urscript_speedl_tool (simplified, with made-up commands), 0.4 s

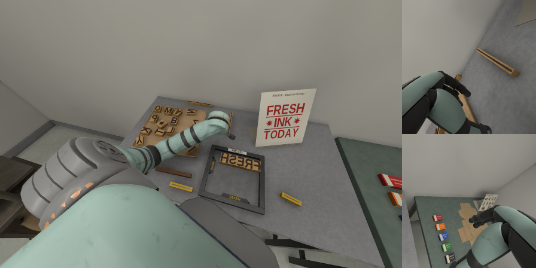R 473 13 63, 0 100 0, 97 0 25, 81, tips 13 -10 103, 18 89 104, 3 90 105. L 55 518 440, -20 97 14, -27 9 -96, 38, tips 13 -5 104, 13 -73 105, 5 -37 62. Base. Head 35 50. Camera 1472, -2 79 62, 100 2 0

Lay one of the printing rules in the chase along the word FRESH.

right: speedl(in_tool([0.000, -0.001, 0.000, 0.00, 0.00, 0.00]), a=5)
right: rq_move(0)
right: set_thumb([0.000, 0.000, 0.000])
right: set_index([0.000, 0.000, 0.000])
right: set_middle([0.000, 0.000, 0.000])
left: speedl(in_tool([-0.125, -0.188, 0.045, 0.13, 0.19, -0.03]), a=5)
left: rq_move(134)
left: set_thumb([0.000, 0.000, 0.000])
left: set_index([0.000, 0.000, 0.000])
left: set_middle([0.000, 0.000, 0.000])
set_base([0.000, 0.000, 0.000])
set_head([0.00, 0.00])
